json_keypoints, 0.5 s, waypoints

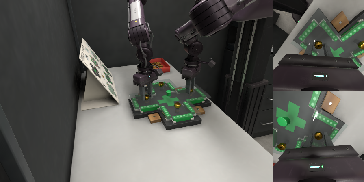R 415 -97 67, 0 0 -100, 94 34 0, 37. L 199 -54 67, 0 0 -100, 87 49 0, 35. Base. Camera 747 624 511, -32 -82 -46, -92 39 -6
{"right": {"points": [415.2, -96.2, 186.6, 387.9, -106.5, 66.7, 441.8, -86.7, 66.5]}, "left": {"points": [199.3, -53.4, 186.5, 222.6, -40.3, 66.4, 174.7, -67.0, 66.6]}, "base": [0.0, 0.0, 0.000]}

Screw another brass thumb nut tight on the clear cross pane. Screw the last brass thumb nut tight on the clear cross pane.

{"right": {"points": [414.9, -95.5, 185.8, 404.6, -98.8, 65.8, 424.1, -92.8, 65.8]}, "left": {"points": [199.2, -53.7, 186.0, 207.7, -49.3, 66.0, 189.4, -58.3, 66.1]}, "base": [0.1, -0.1, 0.000]}
